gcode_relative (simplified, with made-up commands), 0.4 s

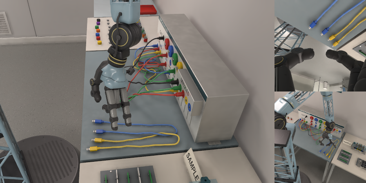R 296 -412 986, -33 8 -94, 9 -99 -12, 26, tips 0 -26 158, 30 125 157, 0 24 161, -30 124 157. Camera 34 -1026 1566, 44 65 -62, 84 -54 3

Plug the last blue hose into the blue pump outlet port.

G91 G1 X-35.8 Y4.0 Z-56.2 A-7.8 B8.5 C-29.0 S26.7
